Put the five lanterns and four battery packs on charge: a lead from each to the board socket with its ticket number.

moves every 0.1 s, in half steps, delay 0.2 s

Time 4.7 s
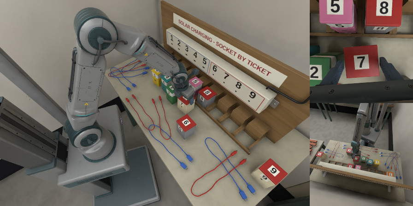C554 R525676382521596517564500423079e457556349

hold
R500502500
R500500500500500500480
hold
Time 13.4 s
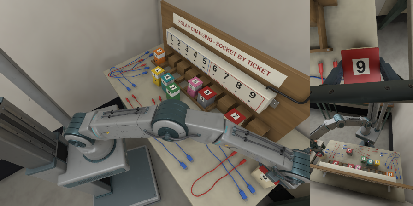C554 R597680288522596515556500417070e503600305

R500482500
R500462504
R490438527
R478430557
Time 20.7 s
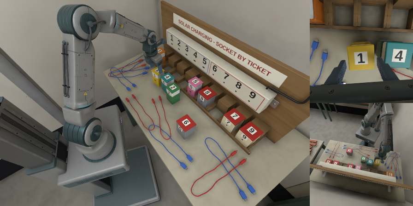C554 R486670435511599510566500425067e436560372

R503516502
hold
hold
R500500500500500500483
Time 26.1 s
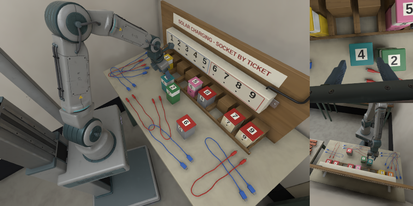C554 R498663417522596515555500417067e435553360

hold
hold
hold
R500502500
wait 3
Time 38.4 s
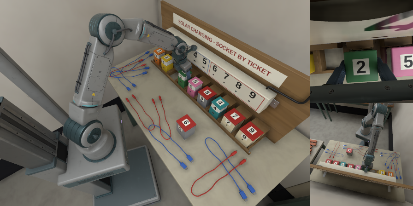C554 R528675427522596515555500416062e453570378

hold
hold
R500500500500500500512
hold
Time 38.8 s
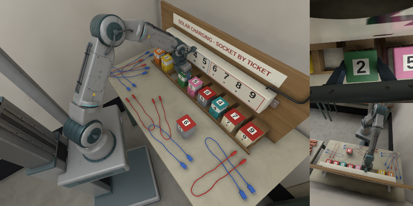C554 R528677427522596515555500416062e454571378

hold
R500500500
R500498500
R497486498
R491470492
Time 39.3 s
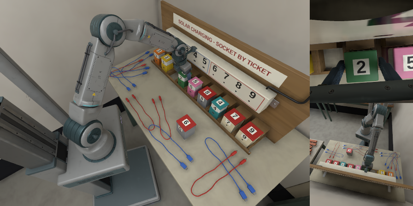C554 R528677427522596515555500416074e454571378

R484448476
R483436456500500500513
R484444424e470450446
R490462397
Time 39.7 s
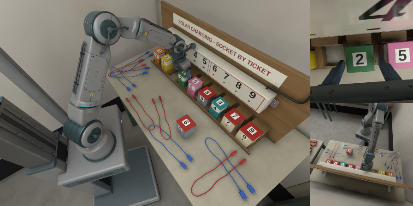C554 R526669423522596515555500416074e451567375

R491472383
R491474379
R491480379499502502500
R491488379
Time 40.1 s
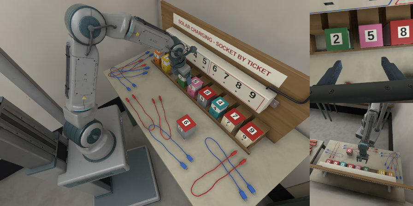C554 R523661401523596515555500416087e445556361

R491500379
R491508379
R490518380500502500500
R491524383
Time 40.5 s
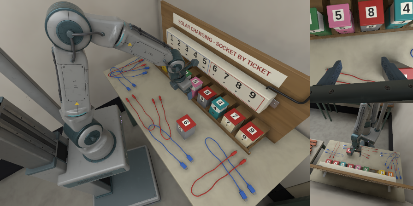C554 R521659375522596515554500416087e442549346

R492526389
R493524399
R495518426
R497512453498502499500
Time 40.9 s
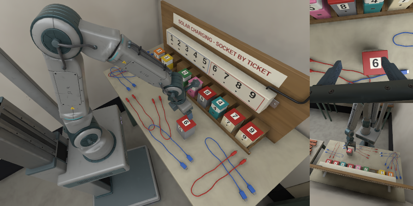C554 R519663353523596515553500415087e442547335

R498506480
R500502493
hold
R500500500
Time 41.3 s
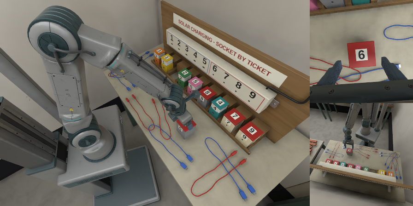C554 R518666342523596514552500415087e443547332

R502502501
R503514502
R507528504
R512542507e541518521
R514550509500498500500e548522521
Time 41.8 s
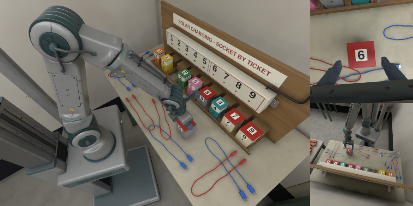C554 R519667342523596514553499415087e444547332

R512546507
R510536504
R505522503
R503510502500500500472
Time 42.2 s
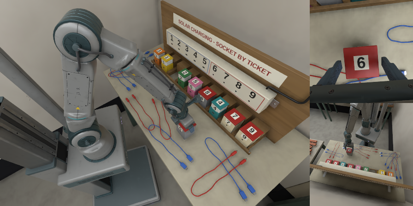C554 R521677344523596514553499415087e453551336

hold
R500500500
hold
R500498500
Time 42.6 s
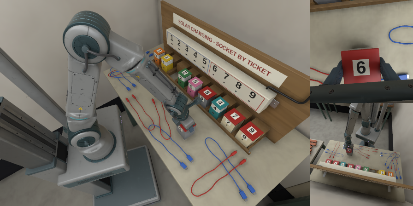C554 R522680344523596514553499415071e457552336

R498484499
R498466503
R491442522
R481426545
R471442576
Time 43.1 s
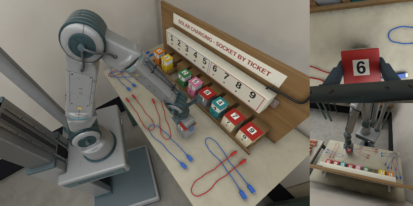C554 R522676345522597513553499415071e454551336

R466470599
R463490611
R463490611
R462488609
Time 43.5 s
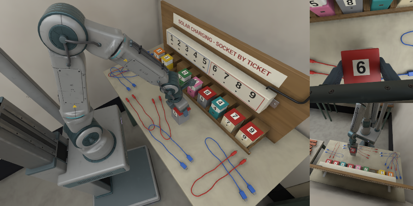C554 R516668359523596513553499415071e443548340

R462486609e476508546
R462488609502498501500e475512551
R461488610e476514549
R462488609501498498500
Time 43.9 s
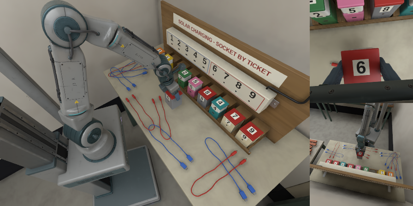C554 R508667386522597514553500415071e438549349

R462488609
R462488609
R465488608
R480492606
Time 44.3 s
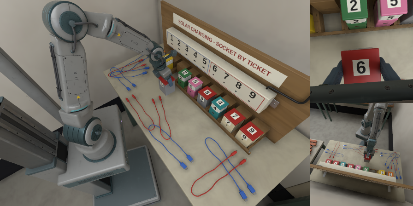C554 R500666410522596514554500416071e433552360

R500498604
R536506589
R565510569
R577510551
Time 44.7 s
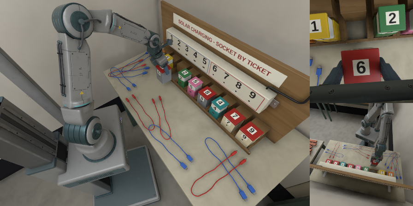C554 R497666433522597514554500416071e431559373

R569504541
R554498531501498498500e531538529
R537494521
R518494509
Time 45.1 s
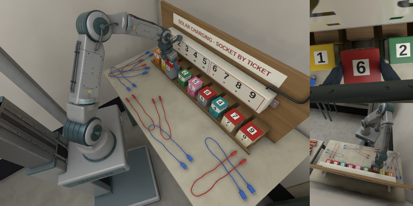C554 R512670444522597514555500416071e440570383

R507492500
hold
R499490497
hold
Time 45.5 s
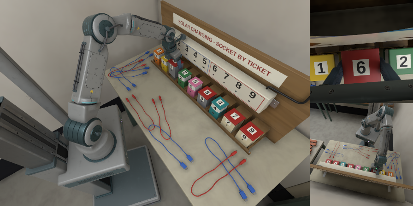C554 R516670446522596515555500417071e443574386

hold
hold
R497490498
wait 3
R501502498
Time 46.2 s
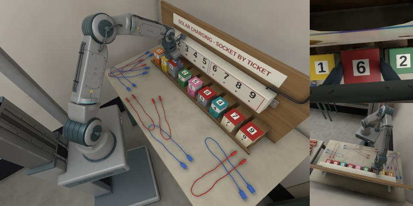C554 R515670446522596515555500417071e443573386

R502516497
R501530498
R498534499
R498528499
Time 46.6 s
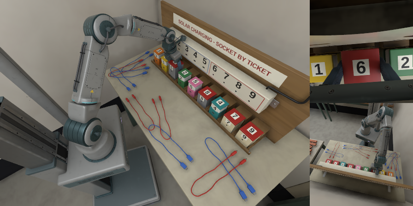C554 R516673446522596515555500416071e444574386

R499516497
hold
R498494496
hold
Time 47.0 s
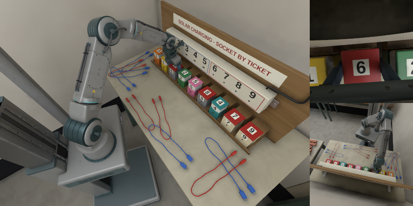C554 R516680446522596515555500417071e445577388

hold
R500498500500500500512
hold
hold
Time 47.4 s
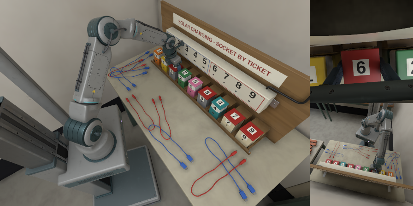C554 R516680446522596515555500417073e445577388

hold
R499500497
R496486495
R491468492
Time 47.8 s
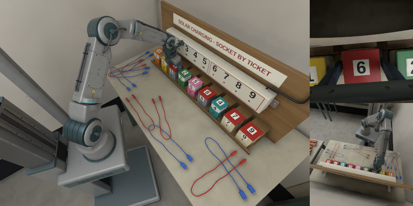C554 R516679446522596515555500417083e445577389

R482440484500496500500
R477420473499488502460
R469416455498470503460
R464432437495452504460
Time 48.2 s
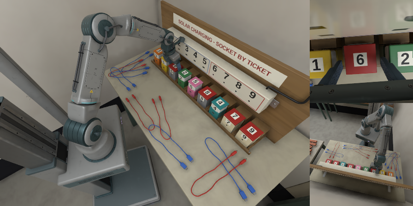C554 R513670444522596515557500418083e443573385

R459482419494440506483
R454534412491432506500
R453562409490430505500
R452566411490428505500e522488464
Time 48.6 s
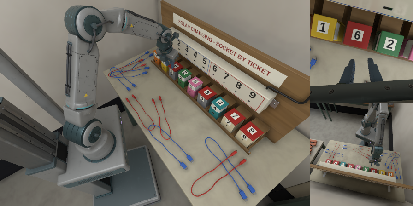C554 R505662429513597518583500444027e442560370

R453566409489428502500
R454566412489430502500
R458564421490438501500
R466562438493448500500
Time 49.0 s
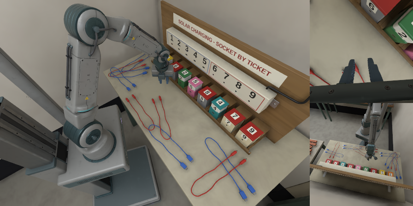C554 R495676410502599514600499493027e446556361

R477554465496468500500
R490540489
R497522501
R499506502500500500500
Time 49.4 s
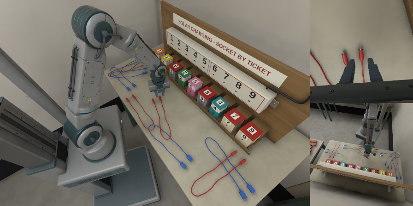C554 R489687400498600510597499523027e452558359

hold
hold
hold
hold
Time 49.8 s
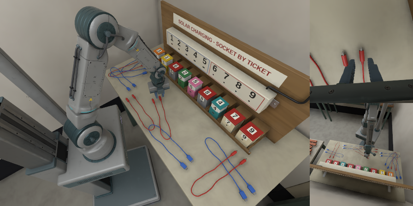C554 R489690400498600509597499524027e453559360

R502500501
R502502501
hold
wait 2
R499514502
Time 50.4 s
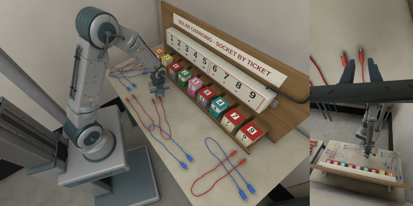C554 R489690400499600509597499524027e453559360

R501526503
R500534504
R500530504500498500500
R499520502
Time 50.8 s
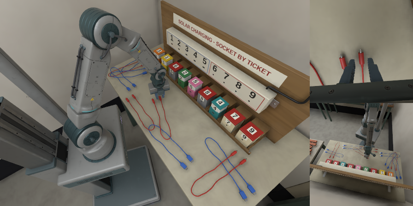C554 R489693400498600509597499524027e455561362

R500510500500500500473
hold
hold
hold
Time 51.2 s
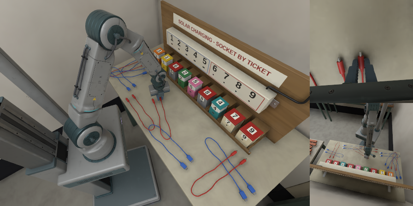C554 R489698401498600509597499525012e458563364

R500498500
R502484497
R508468491500504500500
R533466466500518500500
R562476442500532500500
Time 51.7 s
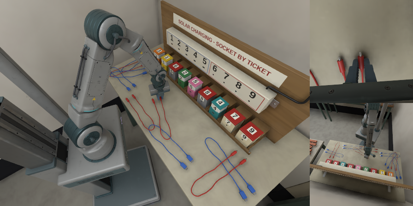C554 R489696400498600509597499524011e457563363

R584486427500540500500e523496472
R589492423500544500500e527502477
R590494422500544500500
R591496420500544500500
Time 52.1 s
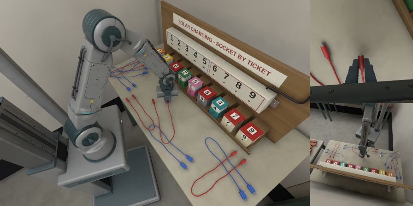C554 R503691388501600510600499501011e458560357

R591496420498544499500
R590496422498544499500
R589494423500546500500
R588494421500546500500
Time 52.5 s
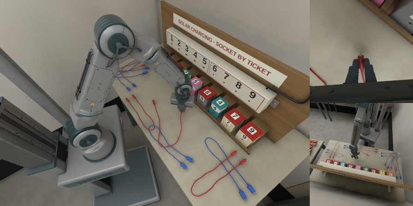C554 R522690371503600509595499468011e466562352

R590494422500544500500
R589494423498544499500e541530491
R590494422499544497500e541534491
R587496425501544498500e544538487
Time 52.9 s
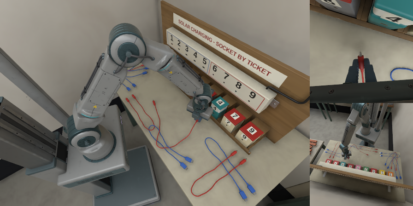C554 R541689354506600507579500439011e475567347

R581496442500536500500
R570498464500526500500
R551500490498514499500
R532502509
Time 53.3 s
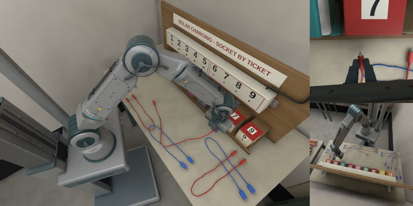C554 R559688339508600505558500419011e484575345

R518502513
R509500508501500498500
hold
hold
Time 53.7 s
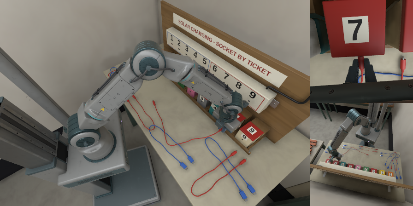C554 R565688340508600504555499417011e488580346

hold
R505500503
R510500506
R514502509
R514502509
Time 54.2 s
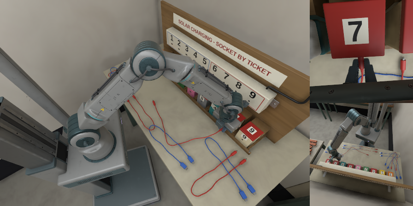C554 R565688341509600505555499416011e488580346

R515500510
R517500511
R517502511
R517502511
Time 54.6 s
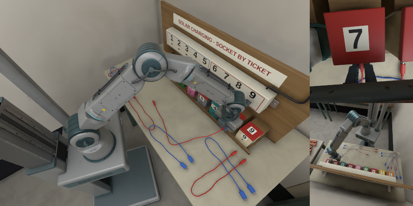C554 R568688342508600505555500416011e490582346

R514502509
hold
hold
R505500503
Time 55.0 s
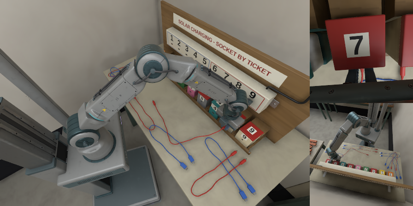C554 R569688343507600505555500416011e491584347

R499500502
R497498501
R500498500501500498511
hold
